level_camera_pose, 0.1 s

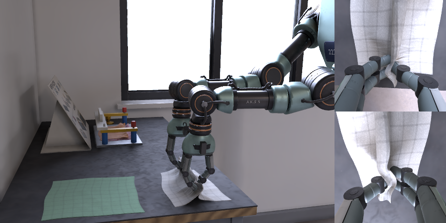R 45 380 1074, -1 100 -8, -97 -3 -22, 0, tips 0 -7 147, 12 7 148, -12 7 148. L 82 380 909, -4 100 7, 97 2 22, 0, tips 0 7 146, 12 -5 147, -12 -7 147. Base. Camera 426, 0 19 98, 100 -1 0
R511595519499600492403497478000t500500500i500500500m500500500 L521595477496600507597502522000t500500500i500500500m500500500 B500500500

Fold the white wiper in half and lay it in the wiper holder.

R511589518499599490403496478000t500514493i500489495m500489495 L520589477494599508597504522000t500487494i500510495m500511495
